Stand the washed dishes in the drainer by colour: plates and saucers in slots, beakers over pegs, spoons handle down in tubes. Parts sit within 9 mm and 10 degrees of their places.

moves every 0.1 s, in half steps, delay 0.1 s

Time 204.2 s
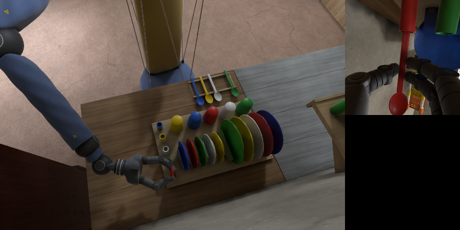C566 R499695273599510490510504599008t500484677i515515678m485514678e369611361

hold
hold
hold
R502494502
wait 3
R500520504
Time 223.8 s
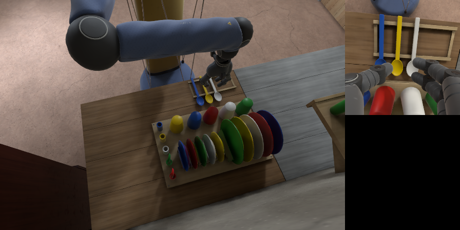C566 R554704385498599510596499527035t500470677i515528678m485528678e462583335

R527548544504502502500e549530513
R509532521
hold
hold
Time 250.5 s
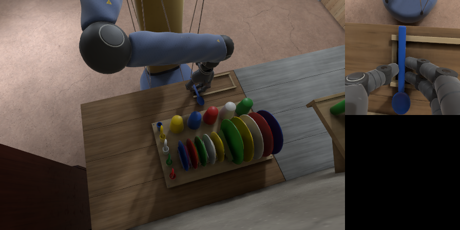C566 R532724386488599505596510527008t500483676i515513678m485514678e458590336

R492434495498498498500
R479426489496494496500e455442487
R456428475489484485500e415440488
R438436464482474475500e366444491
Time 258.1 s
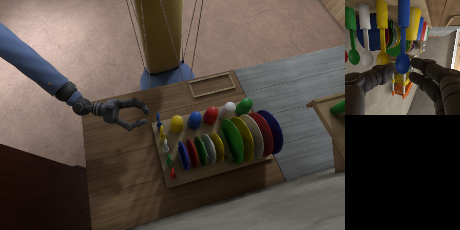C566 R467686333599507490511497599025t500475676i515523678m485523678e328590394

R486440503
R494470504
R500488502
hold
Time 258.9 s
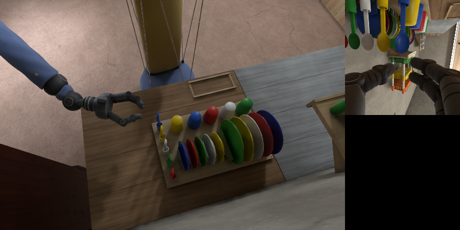C566 R465678333599507490510497599025t500475676i515523678m485523678e324586398

hold
hold
hold
hold
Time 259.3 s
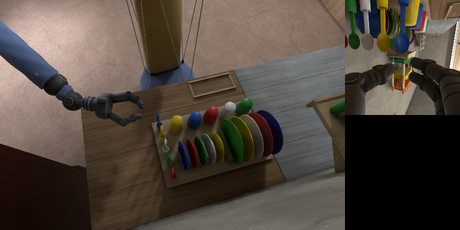C566 R465678333599507490510497599025t500475676i515523678m485523678e324586398

hold
hold
hold
hold
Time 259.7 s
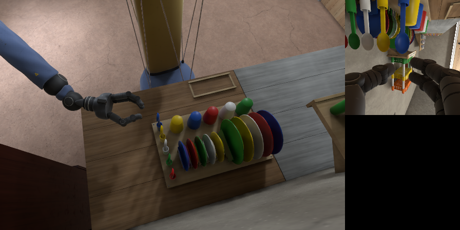C566 R465678333599507490510497599025t500475676i515523678m485523678e324586398

done
